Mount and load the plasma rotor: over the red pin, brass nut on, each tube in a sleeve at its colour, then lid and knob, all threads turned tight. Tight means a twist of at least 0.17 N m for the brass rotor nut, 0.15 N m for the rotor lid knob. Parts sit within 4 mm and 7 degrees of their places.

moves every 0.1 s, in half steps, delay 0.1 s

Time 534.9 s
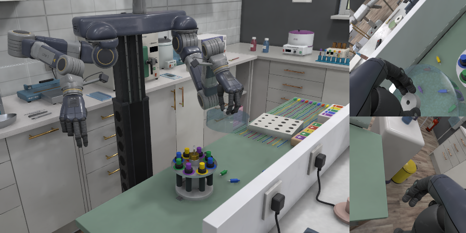C522 R426606474500600500523500403045t515517624i524577625m507577626r490540566l479539560e357542547 L543600515500600500451500587025t515477624i524440624m507434625r490457556l478458551e537610584

L426472437500518500500
L423478435500518500500
L423486435498518500500
L430508440498516500500
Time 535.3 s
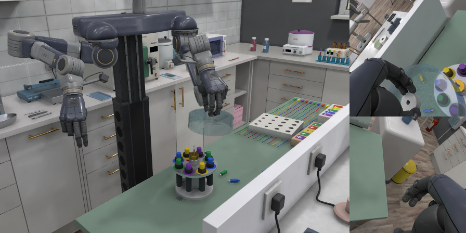C522 R426606474500600500523500403045t515517624i524577625m507577626r490540566l479539560e357542547 L526596500500600501464499593025t515477624i524440624m507434625r490457556l478458551e531602574

L439540447498514500500
L455564463498512502500
L476576483
L493568495498502500500
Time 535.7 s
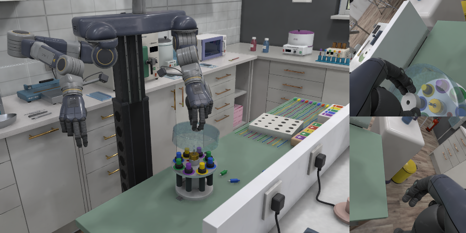C522 R426606474500600500523500403045t515517624i524577625m507577626r490540566l479539560e357542547 L515608490500600501471499596025t515477624i524440624m507434625r490457556l478458551e526605575

L500552502t499485496m499513495
L500530504
L500510504
hold
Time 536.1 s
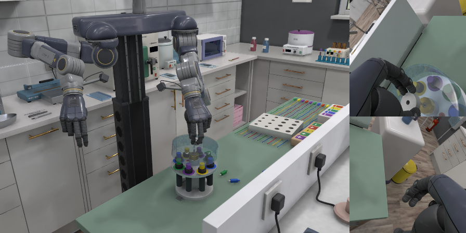C522 R426606474500600500523500403045t515517624i524577625m507577626r490540566l479539560e357542547 L515616490500600500472500596025t515476624i524440624m506434625r490457556l478458551e526609578

hold
hold
hold
hold
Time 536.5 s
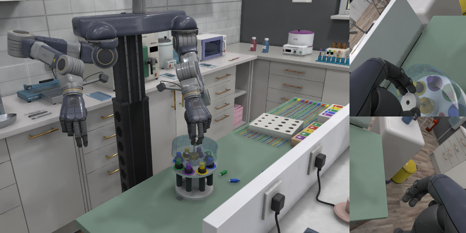C522 R426606474500600500523500403045t515517624i524577625m507577626r490540566l479539560e357542547 L515616490500600500472500596025t515476624i524440624m506434625r490457556l478458551e526609578

L502496504
hold
hold
hold
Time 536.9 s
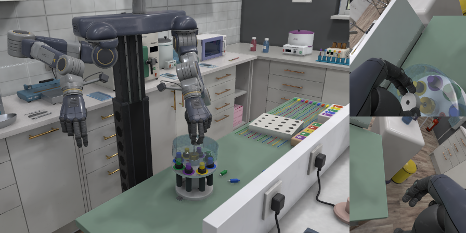C522 R426606474500600500523500403045t515517624i524577625m507577626r490540566l479539560e357542547 L515616490500600500472500596025t515476624i524440624m506434625r490457556l478458551e526609578

L498498502500500498500
L496498502501500494500
L494498501503500492500
L494498499503500494500
